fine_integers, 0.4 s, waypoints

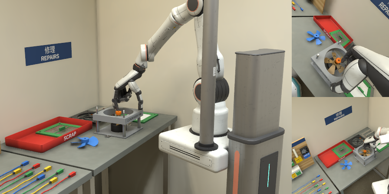R 528 77 120, -12 -10 -99, 75 64 -15, 67, tips 22 6 176, 19 126 178, 9 62 105, -14 57 94, -30 55 85. Base. Camera -954 1187 605, 75 -62 -23, -64 -77 0
52797,7696,11968,-12834,-27870,2169,6706,2178,550,17650,1930,12568,17780,872,6205,10539,-1419,5696,9403,-3012,5513,8463,0,0,0

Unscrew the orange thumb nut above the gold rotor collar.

50518,10200,11955,-12748,-27922,2130,6925,2177,539,17647,2155,13038,17740,897,6212,10541,-1429,5690,9403,-2988,5570,8413,10,8,3
